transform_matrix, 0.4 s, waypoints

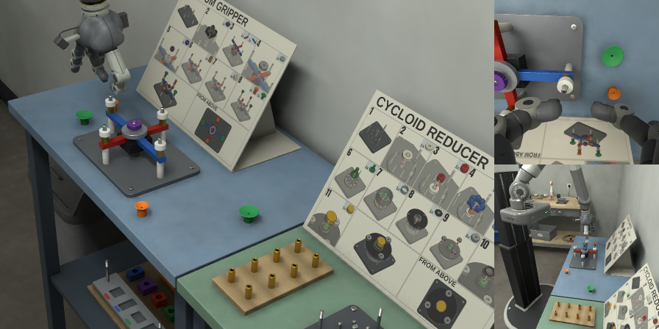R 399 270 122, 12 4 -99, -33 94 -1, 33, tips 0 -29 158, 30 113 167, 0 27 161, -30 109 169. Camera 224 -1316 962, 25 80 -55, 96 -27 5
matrix: -0.935 -0.333 0.121 0.399 -0.331 0.943 0.037 0.270 -0.126 -0.006 -0.992 0.122; gripper: 0.033; thumb: 0.000 -0.029 0.158; index: 0.030 0.113 0.167; middle: 0.000 0.027 0.161; ring: -0.030 0.109 0.169

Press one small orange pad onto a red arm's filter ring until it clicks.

matrix: -0.970 -0.244 0.016 0.411 -0.243 0.969 0.045 0.344 -0.027 0.040 -0.999 0.093; gripper: 0.035; thumb: 0.000 -0.030 0.158; index: 0.030 0.124 0.157; middle: 0.000 0.028 0.160; ring: -0.030 0.124 0.158
